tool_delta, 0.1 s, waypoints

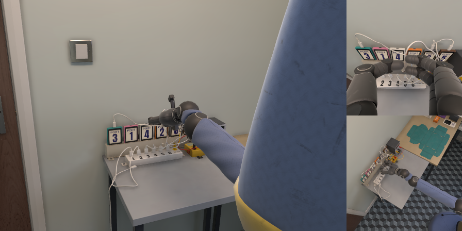R -33 418 1179, -36 43 82, 92 3 39, 1, tips 0 -12 157, 15 11 160, -15 13 161. Base. Camera 602, 1 31 95, 100 -4 0

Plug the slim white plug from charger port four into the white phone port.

R525481538477515498499t500506497i500494496m500492496 B500500500
